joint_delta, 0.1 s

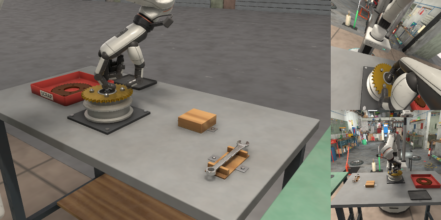R joints 5 41 65 -39 139 150, 597 -15 85, 0 0 -100, -88 47 0, 12, tips 24 44 155, 24 93 157, 9 62 104, -14 58 89, -30 55 82. Torso joints 409. Base. Camera 18 -751 409, 66 64 -39, 69 -73 -1

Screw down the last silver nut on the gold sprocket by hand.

R497492487465542464499t500500500i500497501m499500501r500500503l501500501 B500500500
